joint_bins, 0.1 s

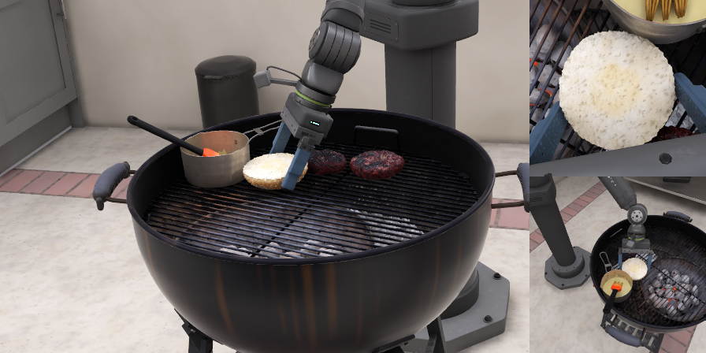R joints 49 68 62 -38 40 -96, 431 -599 727, -12 -45 -88, -97 26 0, 110. Camera 1610 -1156 1293, -84 37 -41, 44 89 -9

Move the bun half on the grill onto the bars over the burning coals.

129 129 126 128 128 127 255
